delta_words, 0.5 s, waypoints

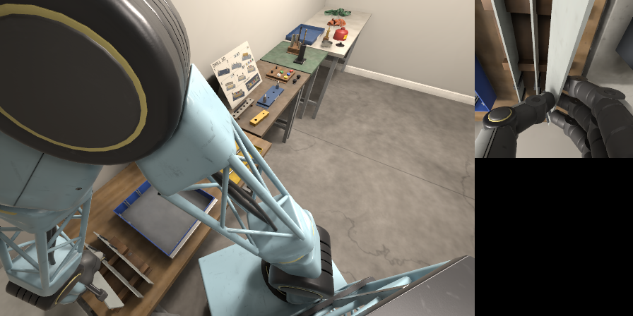R -463 691 111, -37 91 18, -52 -4 -85, 0, tips 0 -9 174, 30 7 177, 0 10 179, -30 6 177. Camera 822, 0 78 63, 100 0 0

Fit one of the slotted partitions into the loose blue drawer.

R right 65 up 9 away 108 tipaway 0 open 1t500520489i500489494m500481491r500491496
